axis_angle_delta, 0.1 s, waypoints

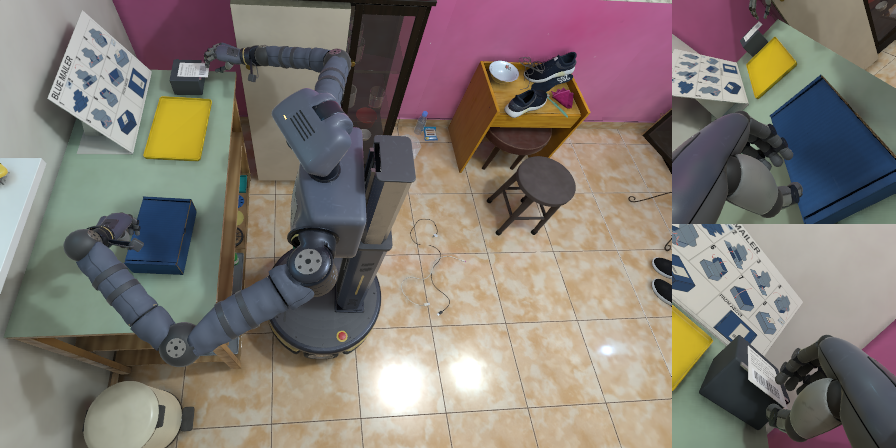R 470 -695 94, 64 -18 -75, 77 4 64, 24, tips 15 28 124, 21 67 125, 4 67 125, -13 66 122, -27 69 109. L 569 80 159, 3 -3 -100, 2 100 -3, 26, tips 15 -26 125, 21 -67 125, 4 -67 125, -12 -67 121, -28 -70 109. Base. Camera 88 562 1184, -8 -47 -88, -100 1 8

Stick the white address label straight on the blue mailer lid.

right position: 1.6 0.1 -1.2; rotation: 0.19 0.92 0.33 0.8; gripper: 2.2; thumb: 0.0 0.1 0.0; index: 0.0 -0.2 0.0; middle: 0.0 -0.2 0.0; ring: 0.0 0.0 0.0; little: 0.0 0.0 0.0
left position: 0.0 0.1 -0.1; rotation: -0.24 0.40 0.88 0.9; gripper: 2.6; thumb: 0.0 -0.1 -0.1; index: 0.0 0.0 0.0; middle: 0.0 0.0 0.0; ring: 0.0 0.0 0.0; little: 0.0 -0.1 0.0
